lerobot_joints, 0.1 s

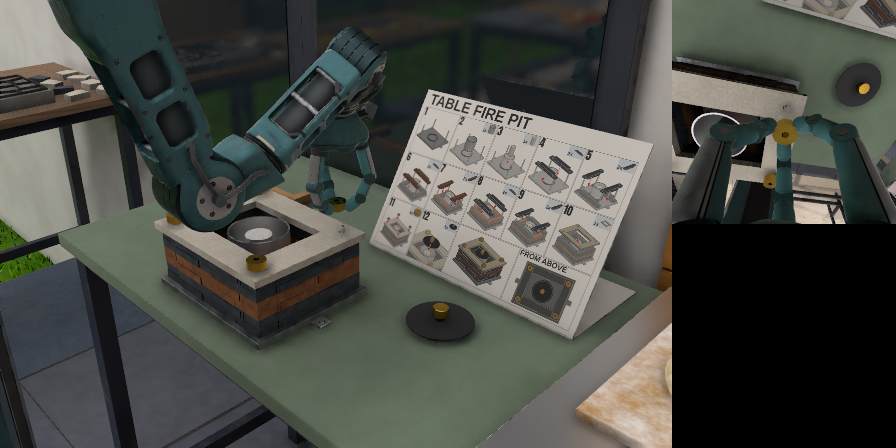R joints -12 12 112 41 -108 122, 413 143 169, 0 0 -100, -1 -100 0, 22, tips 0 -19 151, 18 10 152, -16 9 151. Torso joints 825. Base. Camera 15 -743 603, 37 82 -44, 91 -42 -2
{"j1.pos": -12.3, "j2.pos": 11.7, "j3.pos": 112.1, "j4.pos": 41.4, "j5.pos": -108.2, "j6.pos": 121.7, "grip.pos": 15, "thumb_x.pos": 0.0, "thumb_y.pos": -18.6, "thumb_z.pos": 151.2, "index_x.pos": 18.1, "index_y.pos": 10.5, "index_z.pos": 151.5, "middle_x.pos": -16.1, "middle_y.pos": 9.3, "middle_z.pos": 151.2, "t1.pos": 825.5, "forward.pos": 0.0, "left.pos": 0.0, "turn_left.pos": 0.0}

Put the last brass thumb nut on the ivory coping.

{"j1.pos": -12.2, "j2.pos": 11.9, "j3.pos": 111.1, "j4.pos": 41.3, "j5.pos": -107.4, "j6.pos": 121.2, "grip.pos": 5, "thumb_x.pos": 0.0, "thumb_y.pos": -1.9, "thumb_z.pos": 142.4, "index_x.pos": -4.8, "index_y.pos": -4.5, "index_z.pos": 137.5, "middle_x.pos": 4.7, "middle_y.pos": -2.6, "middle_z.pos": 138.4, "t1.pos": 825.5, "forward.pos": 0.1, "left.pos": 0.0, "turn_left.pos": 0.0}
